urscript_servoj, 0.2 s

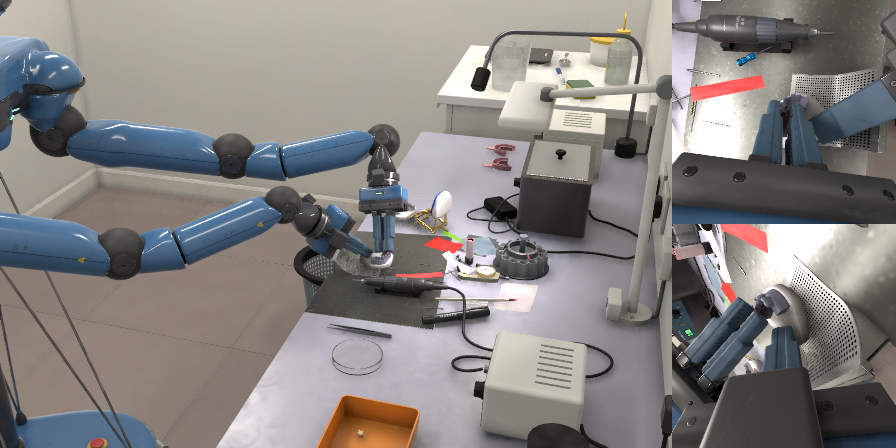R joints -40 62 42 0 -52 89, 715 317 827, 60 51 -62, -47 -40 -78, 0. L joints 19 74 28 35 -100 75, 757 319 842, 17 -54 -82, -98 -2 -19, 11. Torso joints 403. Camera 1117 -1087 1625, -28 85 -45, 95 31 -1
servoj([-0.6964, 1.0756, 0.7350, 0.0061, -0.9113, 1.5608]) # right
rq_move(255) # right
servoj([0.3374, 1.2846, 0.4846, 0.6151, -1.7493, 1.3169]) # left
rq_move(226) # left
set_torso([0.403])

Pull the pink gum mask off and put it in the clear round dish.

servoj([-0.6965, 1.0787, 0.7232, 0.0057, -0.9079, 1.5611]) # right
rq_move(252) # right
servoj([0.3377, 1.2997, 0.4847, 0.6175, -1.7619, 1.3263]) # left
rq_move(233) # left
